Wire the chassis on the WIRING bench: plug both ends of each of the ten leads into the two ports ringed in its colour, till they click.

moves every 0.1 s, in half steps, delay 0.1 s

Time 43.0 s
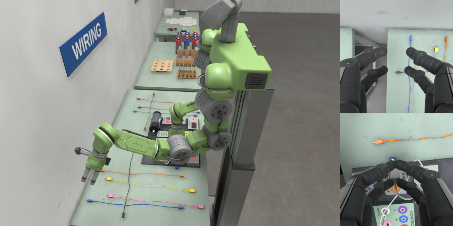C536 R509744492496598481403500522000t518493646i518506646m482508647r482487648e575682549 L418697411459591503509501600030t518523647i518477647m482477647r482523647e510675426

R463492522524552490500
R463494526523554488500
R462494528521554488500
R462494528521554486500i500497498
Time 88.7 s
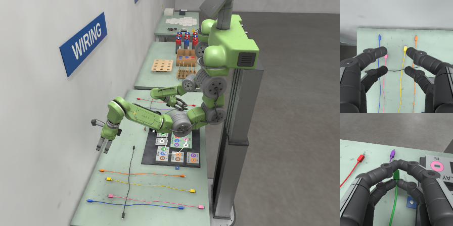C536 R527756624582556512515500401000t518499646i518507648m482508646r482492646e536685586 L423698454459591503509501600030t518523647i518477647m482477647r482523647e514677469

R383460464491486537500
R387462449491488537500
R394464436489490537500
R400464427489492537500e486470487 Le498502500
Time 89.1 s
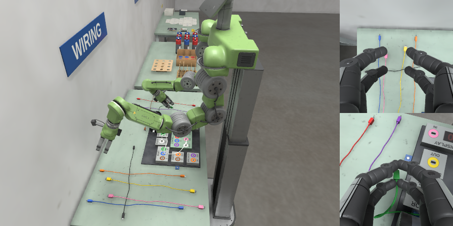C536 R500748617560578517526500403000t518499646i518507648m482508646r482492646e533679583 L422697454459591503509501600030t518523647i518477647m482477647r482523647e514677469

R405466417487494538500e495480485
R413468411484496542500e499496492 Le500494500
R425472401484500544500e518508481
R439474391486502544500e530512479
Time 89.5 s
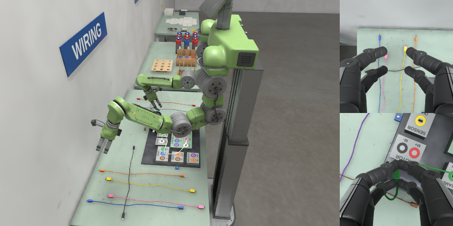C536 R479741600535593512532500405000t518499646i518507648m482508646r482492646e532675580 L422698454459591503509500600030t518523647i518477647m482477647r482523647e514677469

R463480381486504542500
R485484373487508538500
R512490370488512534500
R536498372488516530500
